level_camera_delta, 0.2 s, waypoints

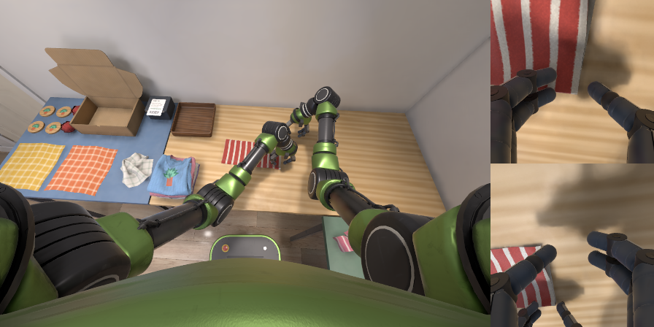R 244 746 548, 0 100 0, 99 0 -12, 31, tips 0 -25 145, 12 23 146, -12 24 147. L 167 788 408, -6 100 -1, 99 6 -10, 32, tips 0 25 145, 12 -24 146, -12 -24 147. Base. Head 0 63. Camera 829, 0 89 45, 100 0 0

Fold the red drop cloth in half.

R500500500500500500499t500500500i500501500m500500500 L502516500500500501499t500500500i500500500m500500500 B500500500 E502500
